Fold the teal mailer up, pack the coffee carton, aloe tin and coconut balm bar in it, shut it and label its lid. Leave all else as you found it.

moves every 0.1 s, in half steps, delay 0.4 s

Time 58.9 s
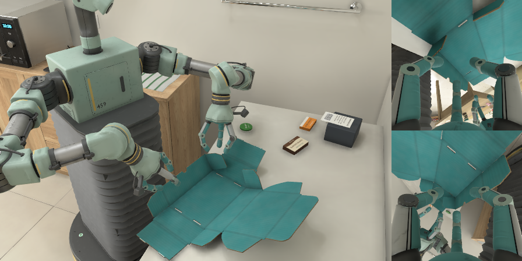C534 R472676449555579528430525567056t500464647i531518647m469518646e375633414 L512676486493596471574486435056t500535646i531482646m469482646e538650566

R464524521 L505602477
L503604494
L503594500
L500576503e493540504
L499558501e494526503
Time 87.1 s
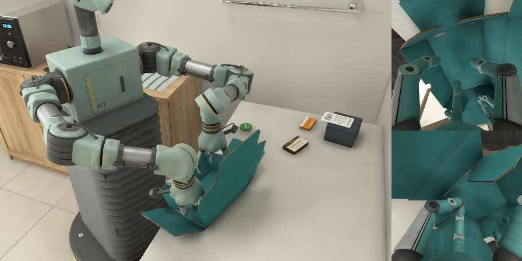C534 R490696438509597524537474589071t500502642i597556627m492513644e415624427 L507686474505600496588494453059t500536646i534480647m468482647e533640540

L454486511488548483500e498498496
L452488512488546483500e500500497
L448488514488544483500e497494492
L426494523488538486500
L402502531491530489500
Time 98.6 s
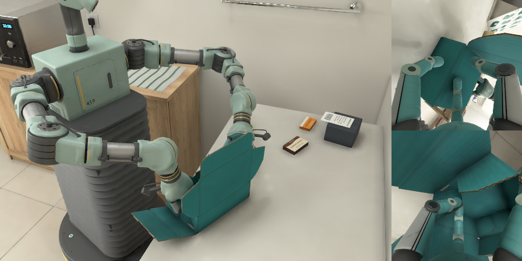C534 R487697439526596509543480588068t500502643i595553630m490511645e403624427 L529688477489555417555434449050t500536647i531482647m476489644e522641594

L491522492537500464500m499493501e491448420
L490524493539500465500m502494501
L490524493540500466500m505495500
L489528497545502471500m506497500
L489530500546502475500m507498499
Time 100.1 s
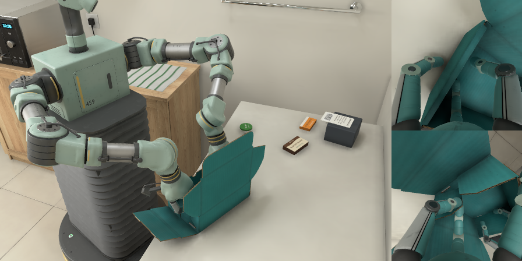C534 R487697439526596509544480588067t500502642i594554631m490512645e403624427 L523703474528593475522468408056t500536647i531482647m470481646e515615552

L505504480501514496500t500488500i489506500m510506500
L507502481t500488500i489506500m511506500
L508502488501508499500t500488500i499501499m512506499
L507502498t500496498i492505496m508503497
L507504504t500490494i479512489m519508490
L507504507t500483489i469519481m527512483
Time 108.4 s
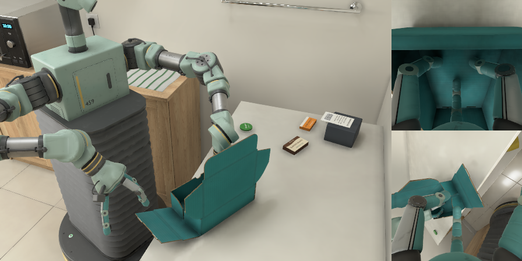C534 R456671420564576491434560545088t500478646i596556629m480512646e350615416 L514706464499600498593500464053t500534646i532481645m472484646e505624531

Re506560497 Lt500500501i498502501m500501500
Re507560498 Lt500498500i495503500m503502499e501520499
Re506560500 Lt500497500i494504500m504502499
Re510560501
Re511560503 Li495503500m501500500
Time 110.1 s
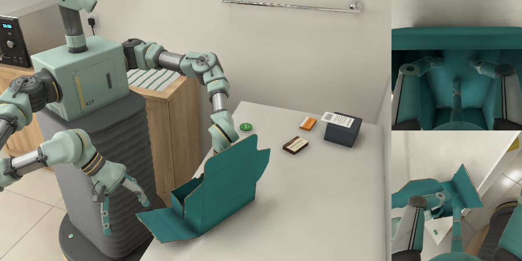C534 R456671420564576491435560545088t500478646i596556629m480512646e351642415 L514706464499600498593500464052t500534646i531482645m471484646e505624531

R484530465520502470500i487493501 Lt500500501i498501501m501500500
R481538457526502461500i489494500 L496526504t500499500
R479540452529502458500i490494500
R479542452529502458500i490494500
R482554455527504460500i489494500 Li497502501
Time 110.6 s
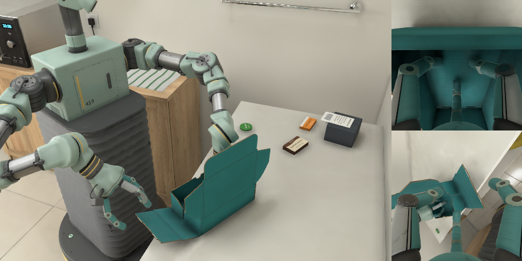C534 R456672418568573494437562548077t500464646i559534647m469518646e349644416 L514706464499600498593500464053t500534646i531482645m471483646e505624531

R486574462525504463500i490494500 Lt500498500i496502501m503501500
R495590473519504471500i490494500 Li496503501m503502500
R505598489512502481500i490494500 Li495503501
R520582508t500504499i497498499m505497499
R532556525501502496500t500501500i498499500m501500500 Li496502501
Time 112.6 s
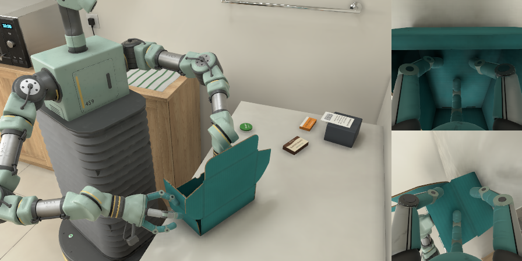C534 R480688426593534512468563571055t500464647i531518646m470518646e354674425 L515706464500600498593500464051t500534646i531482645m474485645e505624531

R542506532468502539500m492503503
R535512527467502540500m490505503 Lm497498501
R525516521467502540500m491507503
R519520515467502540500m493507502 Lt500501501
R516522512466500542500e579434498 Li500500502
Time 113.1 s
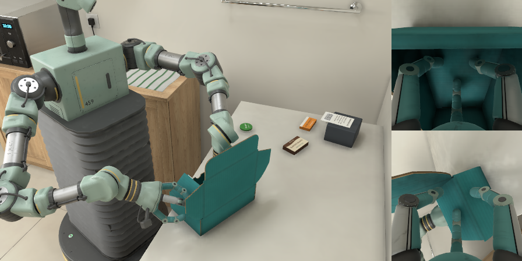C534 R488687433585552506456566561052t500464647i531518646m473513645e370668423 L514706464499600498593500464052t500534646i531482645m473484646e505624531

R514522511467500543500m498506500
R512522508467500543500m500505500
R509522508470500543500m502504500
R509524508470498543500m503503500
R507528510474498544500m504503500
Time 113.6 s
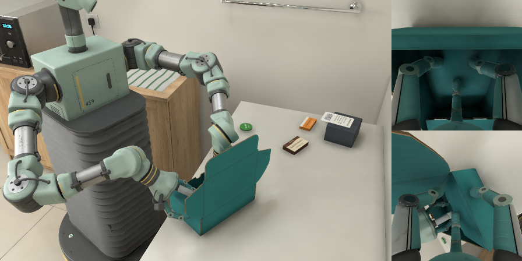C534 R492691436571571493440564548059t500464647i531518646m464518648e382660422 L515706464499600498593500464052t500534646i531482645m472484646e505624531

R505530513477498547500m504503500
R502534513481498549500m504503500
R499538516484498548500m504502500
R498532514488498541500
R499520510491498527500m503502499
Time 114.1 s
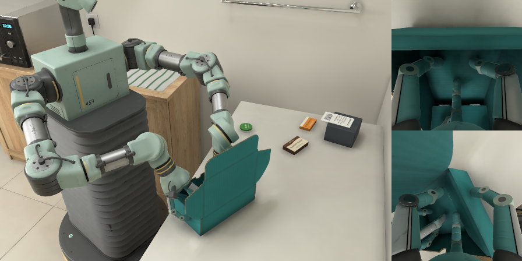C534 R493696437548585478422552535058t500464647i531518646m466519647e398647425 L515706464499600498593500464052t500534646i531482645m472484646e505624531

Rm502502499
hold
hold
hold
R499502499500500503500t500505500m502499501
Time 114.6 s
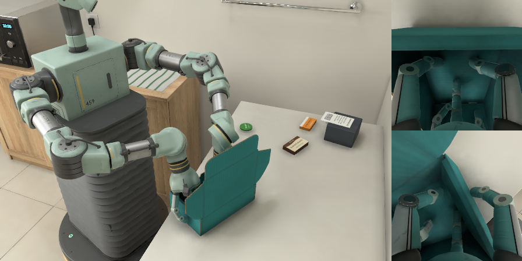C534 R492702439524593470410533530055t500464647i532518646m470518646e412640433 L515706464499600498593500464052t500534646i530482645m472484646e505624531

R497504497t500513500i500501500m509494501
R496504496497500503500t500513500
R494504494499500501500t500513500m510494500
R494504494t500506499m512494499
R493502493t500506499m508496499
R493502493t500505500m507497499
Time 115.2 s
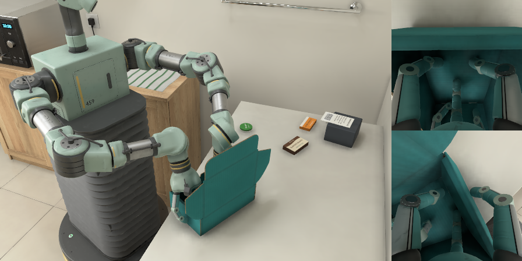C534 R492703439522593470410531530050t500469647i532518646m472516647e413640433 L515706464499600498593500464052t500534646i530482645m472484646e505624531

R494502492t500501500i499499500m505499498
R493504490t500508496i487492496m516494493
R491504489t500516491i476486491m527488485
R488504489t500521487i472484486m532485479
R488502489i477487488
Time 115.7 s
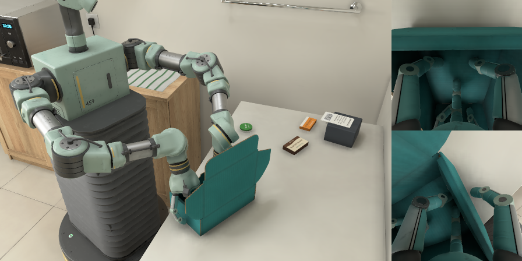C534 R491704439521593469409531529035t500483647i532519646m479509648e413640433 L515706464499600498593500464052t500534646i530482645m472484646e505624531

R490504490t500519490i478488489m529486481
R496500493t500512494m523484482
R499506499t500508497i487494495m516490489
R497510497t500505499i492497498m512492493
R497516497i491497497m513492492
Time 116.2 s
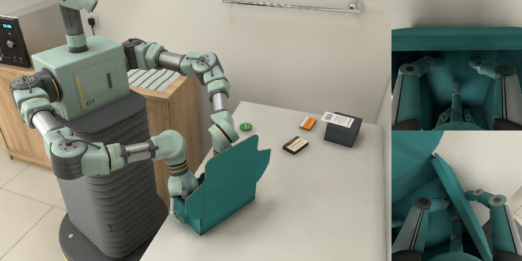C534 R489705438521593469409530530011t500493641i519510642m490506644e411641432 L515706464499600498593500464052t500534646i530482645m472483646e505624531

R497520497t500506497i490496496m514491490
R498524496t500508496i488496495m515490489
R498528496t500507497i489497496m514491490
Rt500506498i491498498m513492492
Rt500505498i493498498m512493492
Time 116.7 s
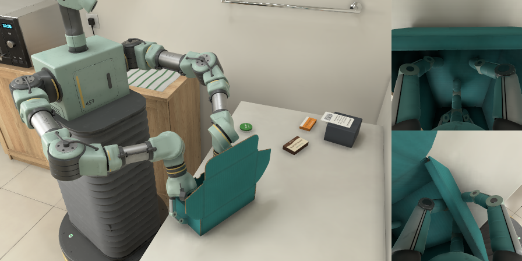C534 R489705437522593469410531529004t500495641i516508642m494504643e411641431 L514706464499600498593500464052t500534646i530482645m472484646e505624531

Ri494498499m510493494
Rt500505499i494499499m509494495
Rt500504499i495499499
Ri496499499m508495496
R501500499500500500500t500503499i497500500m507495497
hold
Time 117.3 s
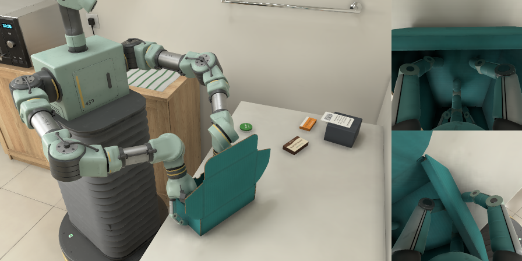C534 R489707437522592469410531529004t500494643i517509643m495504643e411642432 L514706464499600498593500464052t500534646i530482645m472484646e505624531

Ri496499499
Rt500504499
hold
R500500500m508494495
Rt500504498i495497498
R500500500m508495495
hold
Rt500503498
hold
Rm508496495
Rt500503498m507496495
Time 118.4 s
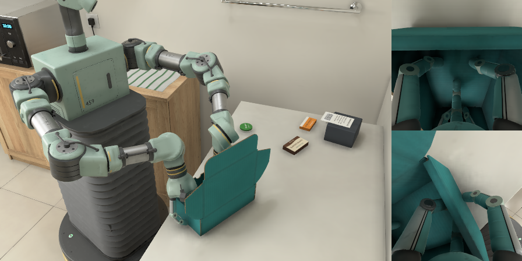C534 R489706437522592469410531529005t500494643i517510644m494504645e411641432 L515706464499600498593500464052t500534646i530482645m472483646e505624531

Rt500502498i496498499m506497496 L496524504
Rt500499499i498499500m502500499 L496490504t500503501i502499502m497498501
Rt500497500i501500500m498503501 L496444504t500506501i505498502m493496501
Rt500496500i502501500m497504501 L497398506t500509501i507496502m491495501
Rt500495500i503502500m495504501 L500358508497498503500i506496500m493496500
Rt500495500i503502500m494505501 L508370538499488501500
R496496502t500485502i510506501m482510502 L520402574500474500500
R496478502501500501500t500477503i518510502m472516503 L532442608501462501500
R496454502t500479503i516509502m469517503 L540474629501454501500
R499422504506500503500i509505501m471516502 L543492638501450501500
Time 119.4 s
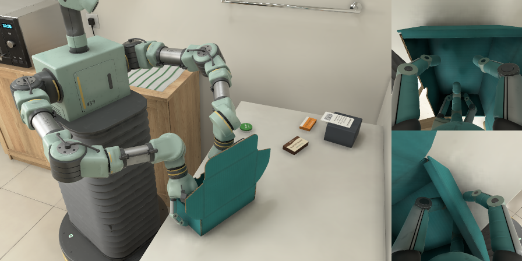C534 R489706437522593469410531529012t500489643i519511644m493506644e411641431 L515692464498600498593501464069t500543647i537479647m463479647e506616533

R499396507510502504500i501501501m482509500 L544500642503448500500
R487378507514506505500i497498500m501499500 L544502642503448500500
R468378508520512505500i495497500m509495501 L544502642503448500500
R436398503520522505500m511494501 L543502640503448500500
R405426501518532504500 L543504640503448500500
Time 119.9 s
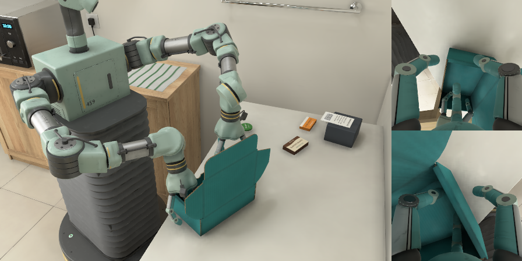C534 R489699437521593470409530530066t500465646i536521646m461523646e410638431 L522683486498600497600502491071t500543647i538478646m462478647e514605553

R381450497516538501500 L543504640503448500500
R368462493514542500500 L544504639503448500500e504524626
R364468492514544500500 L543502640503448500500e499530623
R364470492514544500500 L544502639503448500500e493540623
R364472492513544501500 L544502639501448499500e486540619
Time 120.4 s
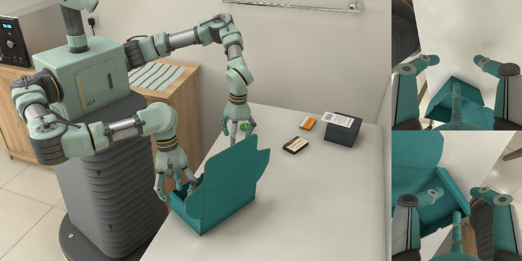C534 R477678438515597480415523547056t500464646i531518646m468519647e401623426 L532684517499600498595501530071t500543647i538478646m462478647e519605585

R364470492513544501500 L544504639503448500500e480540614
R364470492514544502500 L543504640503448500500e476544607
R364470492514544502500 L543504638503450500500e471544600
R364470492514544502500 L532502605503462500500
R365470493513544501500 L517500563
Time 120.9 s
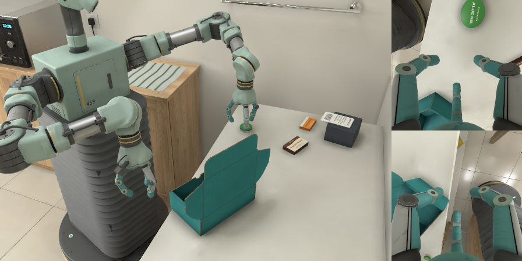C534 R453673436511598485430518569056t500464646i531518646m469518647e384622419 L540685542500600499581501559071t500543647i538478646m462478647e518610606

R364470492513544501500 L506498525501490499500
R367472492513542501500
R398478494510532501500
R439486497
R473494499503508500500
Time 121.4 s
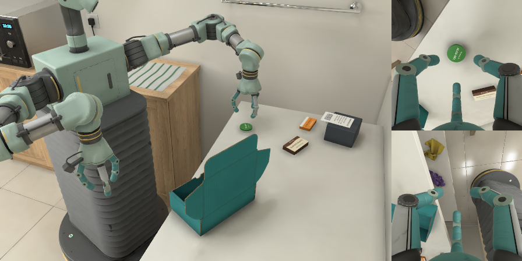C534 R424667435506599492457510590056t500464646i531518646m469518647e355622415 L547686564500600500562501578071t500543647i538478646m462478647e513618625

L499498501
hold
R499498501
hold
hold
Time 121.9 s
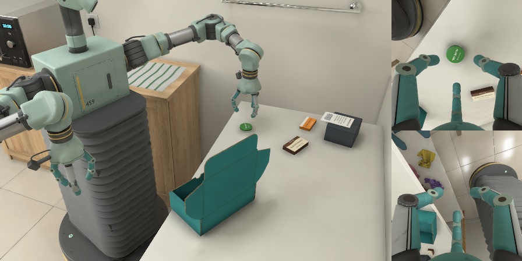C534 R411664434505600495470506595056t500464646i531518646m469518647e343622416 L547686564500600500562500579071t500543647i538478646m462478647e513618625

hold
R496496502 L497496500
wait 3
R497498500
hold
hold
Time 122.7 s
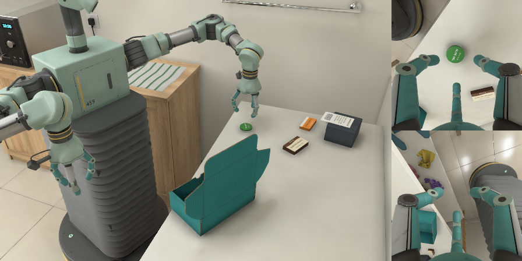C534 R411664434505600495470506595056t500464646i531518646m469518647e343622416 L547685564500600500562500579071t500543647i538478646m462478647e513618625

L496526502
L494556500
L493576502
L494578500
L494568500
L494556500
L496548502
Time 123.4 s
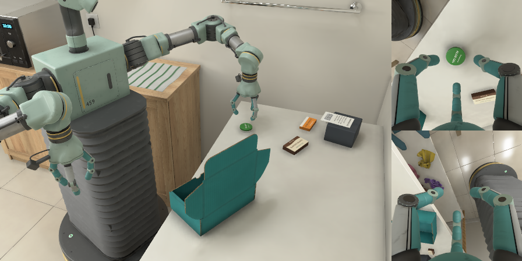C534 R411664434505600495470506595056t500464646i531518646m469518647e342622416 L547690564500600500562500579071t500543647i538478646m462478647e513619625

L497542500
L499528501
hold
hold
hold
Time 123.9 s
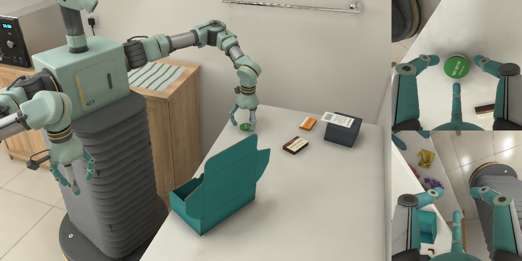C534 R411664434505600495470506595056t500464646i531518646m469518647e342622416 L546704564500600500562500579071t500543647i538478646m462478647e515625624

L497498500
hold
Lt500495500i497502500m504502500
Lt500487500i490506500m510506500
Lt500487500m510506500
Lt500487500i490506500m511506500
Lt500490500i490506500m508504500
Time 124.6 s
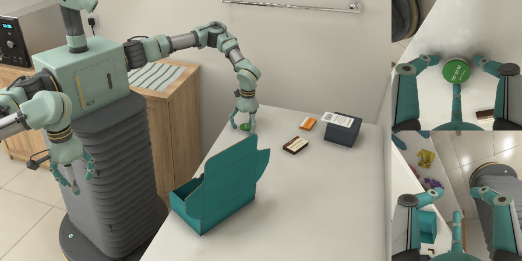C534 R411664434505600495470506595056t500464646i531518646m469518647e342622416 L546706564500600500562500579071t500543647i538478646m462478647e515625623

Lt500497498i497502499m504502498
Lt500493496i491505496m510506496
Lt500488494i486508493m516510493
Lt500487495i485509494m516510494
Lt500488496
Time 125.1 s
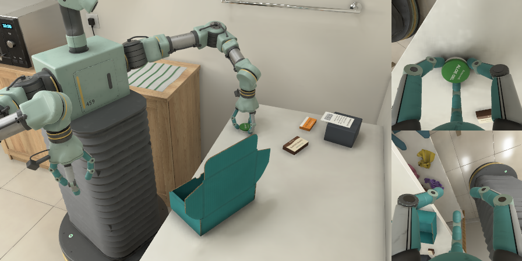C534 R411664434505600495470506595056t500464646i531518646m469518647e342622416 L546706563500600500562500579049t500530648i529483648m470482648e515625623

L499492501i486508495
L499468501
L499440501
L497406500
L497382500e493456504
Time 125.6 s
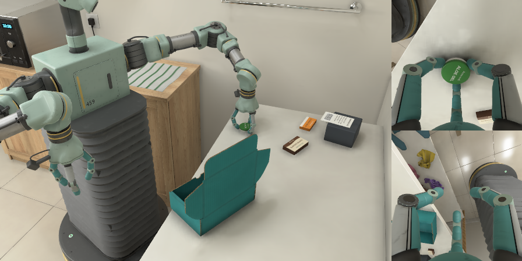C534 R411664434505600495470506595056t500464646i531518646m469518647e342622416 L546707563500600500562500579047t500529646i528484646m471483646e515625623

L497368500
L497370500
L497404500
L497444500
hold
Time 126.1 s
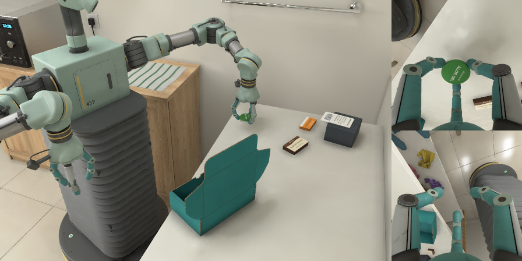C534 R411664434505600495470506595056t500464646i531518646m469518647e342622416 L546692564500600500562500579047t500529646i528484646m471483646e514622625

hold
hold
hold
L488464472500514500500
L480434442500526500500
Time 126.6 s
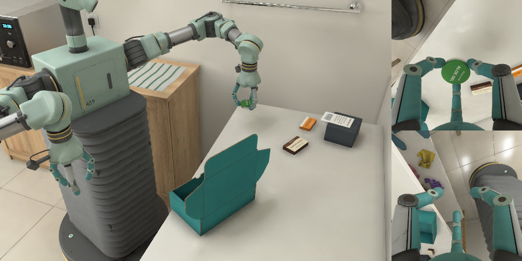C534 R411664434505600495470506595056t500464646i531518646m469518647e342622416 L546678564500600500562500579047t500529646i528484646m471483646e512616626

L471414414500538500500i485507495m515510494
L466416402500544500500
L464432396500548500500
L462450395500548500500
L463470393500548500500
L463484393500548500500e512468401
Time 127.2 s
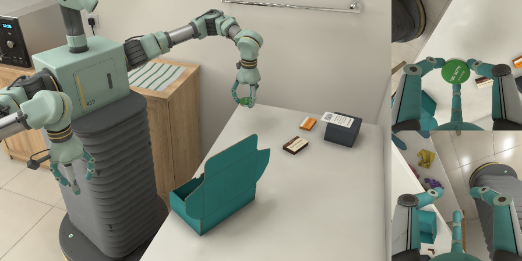C534 R411664434505600495470506595056t500464646i531518646m469518647e342622416 L544671557500600500570500572047t500529646i528484646m471483646e514611621

L463494393500550500500
L463498393500550500500
L463502393500550500500
L463502393497548500500
L463502393497548500500
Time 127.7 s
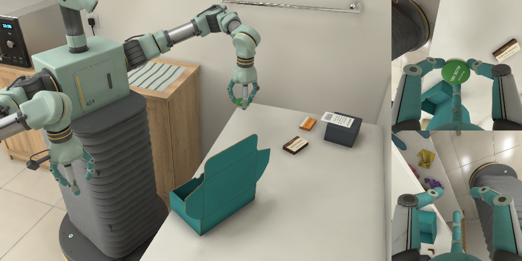C534 R411664434505600495470506595056t500464646i531518646m469518647e342622416 L538662536500600500589500546047t500529646i527483646m471484646e517602603

L463500393497548500500
L463500393500548500500
L463500393500550500500
L463502393500550500500
L463506393499550499500
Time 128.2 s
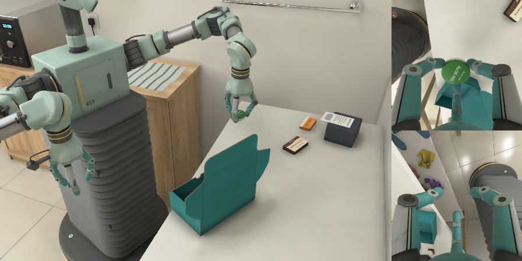C534 R411664434505600495470506595056t500464646i531518646m469518647e342622416 L531662514500600500599500513047t500529646i527483646m471484646e518599584

L465514395499548499500
L465524395497548500500t500489497i486508495m516508495
L465544398497548500500
L465562398499548499500
L467582405499544499500
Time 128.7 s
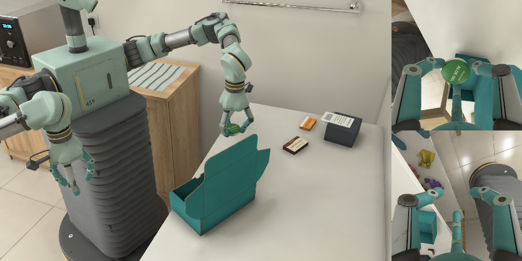C534 R410664434505600495470506595056t500464646i531518646m469518647e342622416 L524663493500600501598500479047t500529646i527483646m471484646e514599562

L470588413499540499500
L479568441500528500500
L486538468
L496512490
hold
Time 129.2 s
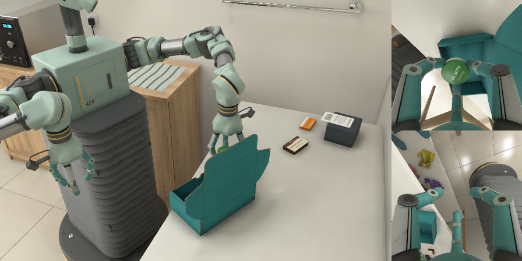C534 R410664433505600495470506595056t500464646i531518646m469518647e342622416 L518672471500600500586500449047t500529646i528484646m472483646e508606541

Lm515510494
hold
hold
hold
L500498506
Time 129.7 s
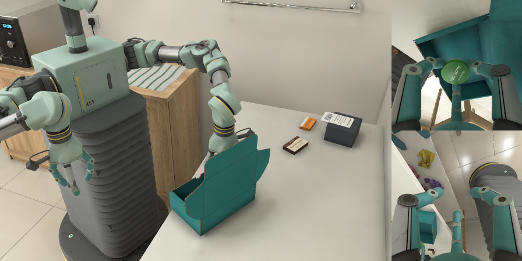C534 R410664433505600495470506595056t500464646i531518646m469518647e342622416 L515681464500600501579501439047t500529646i528484646m472483646e505612533

hold
hold
L502498504
hold
hold
hold
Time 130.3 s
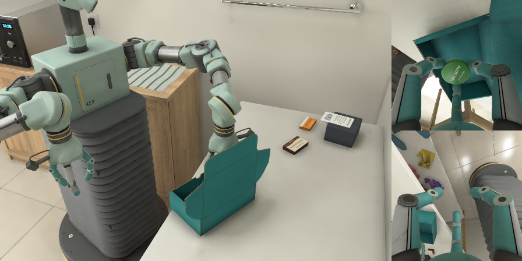C534 R410664433505600495470506595056t500464646i531518646m469518647e342622416 L515681464500600501579500439047t500529646i528484646m471483646e505612533

L499528504
L500556503
L500582503
L500590503
L499588504
L499582504499502499500
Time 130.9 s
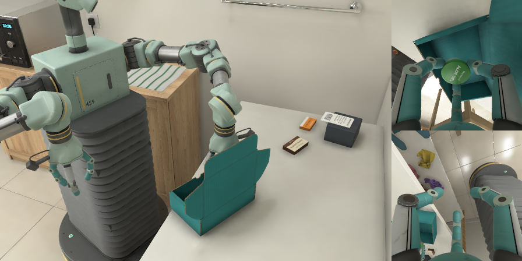C534 R410664433505600495470506595056t500464646i531518646m469518647e342622416 L516682464500600500579500439047t500529646i528484646m471483646e505613533

L499566504
L497552503
L499532501
hold
hold
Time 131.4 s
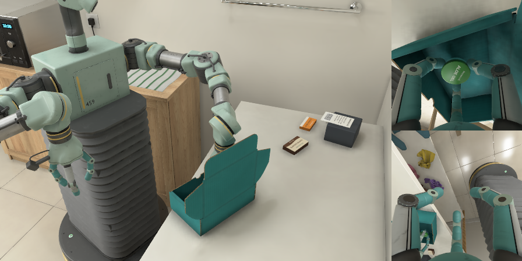C534 R410664433505600495470506595056t500464646i531518646m469518647e342622416 L516699464500600501579500439047t500529646i528484646m471483646e506624532

L499500504
hold
hold
Lt500491497i488505496m511507496
Lt500497499i496502499m504502499
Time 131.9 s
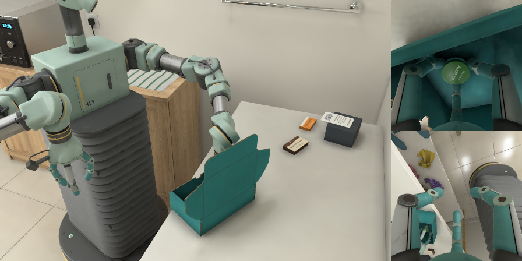C534 R410664434505600495470506595056t500464646i531518646m469518647e342622416 L516706464500600500578500438047t500529646i528484646m472483646e506628531

Lt500501500i501500500m499500500
Lt500502500i502499500m498499500
Lt500503500i503499500m497499500
Lt500504500i503498500m497498500
Lt500504500i503498500m497498500
Lt500504500i503498500m497498500
Lt500503500i503498500m497498500
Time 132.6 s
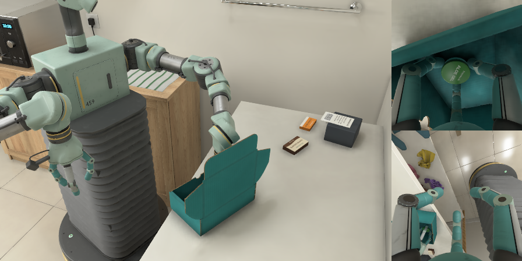C534 R410664433505600495470506595056t500464646i531518646m469518647e342622416 L516706464500600500578500438050t500531647i529483646m470482646e506628532

Lm497498501
hold
hold
L500494503
L500466503t500499500i498501500
L500430503m497499501
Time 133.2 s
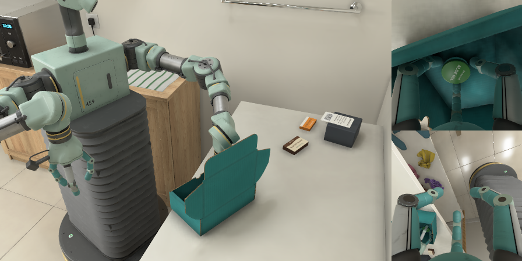C534 R410664433505600495470506595056t500464646i531518646m469518647e342622416 L516706464500600500578500438060t500536646i534480646m467481646e506628532

L499392504t500501500m501501500
L502374510i499501501m502502500
L514380535499498501500i500500501
L531402566
L549440596500496500500
L559470617
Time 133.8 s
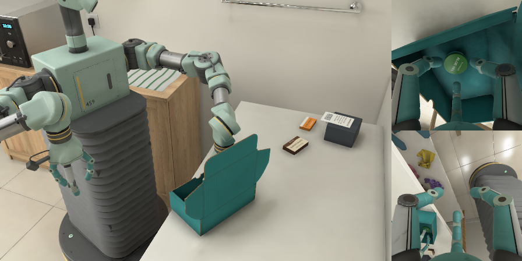C534 R410664433505600495470506595056t500464646i531518646m469518647e342622416 L516695464501600500578500438060t500536646i532481646m465480647e506623532

L565492629501496501500
L568500631501496501500
L568502631
L567502633500496500500
L567504633500496500500
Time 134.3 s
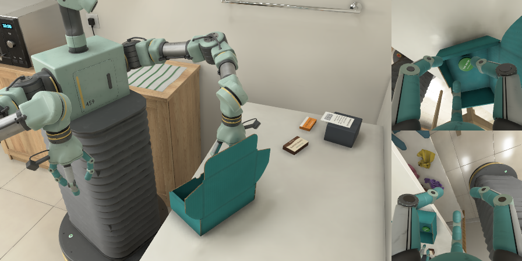C534 R410664434505600495470506595056t500464646i531518646m469518647e342622416 L523681478501600500580499439059t500537646i532481647m467481647e512611546

L567502633500496500500
L568504634500496500500
L567504633501496501500
L567504633500496500500
L567502633500496500500
